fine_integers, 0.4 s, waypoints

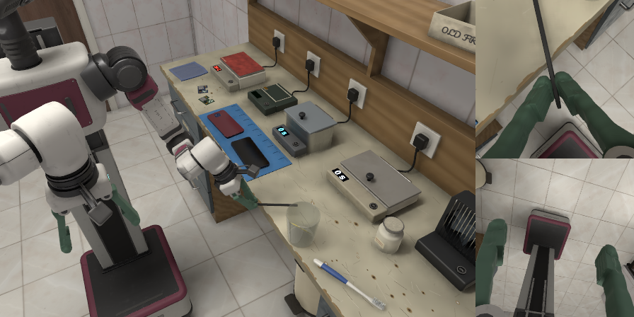R 525 51 326, 0 0 -100, 0 -100 0, 100. L 374 415 40, 29 41 -86, 86 -52 4, 3. Camera 974 120 808, -68 30 -67, 44 89 -5
52507,5125,32553,-31413,-2,10,10000,37438,41460,4023,-24600,-14083,-7032,327

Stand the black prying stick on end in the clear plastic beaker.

52469,5175,32569,-31415,-2,1,10000,39809,42691,12642,-24106,-20465,-6004,0
